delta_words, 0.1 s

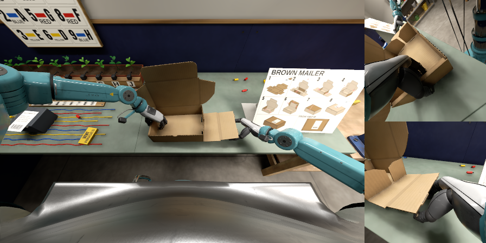R 235 535 281, -65 76 -3, -4 0 100, 52, tips 15 13 125, 21 80 125, 4 80 125. L -132 537 315, -10 99 1, -99 -10 6, 27, tips 15 -25 124, 21 -67 125, 3 -67 125. Base. Head 0 57. Camera 566, 0 84 54, 100 0 0

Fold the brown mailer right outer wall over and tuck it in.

R right 0 tipaway 0 open 1t500500500i500500500m500501500 L down 8 cw 1 tipleft 2 close 1t501500501i500500500m501499500 B500500500
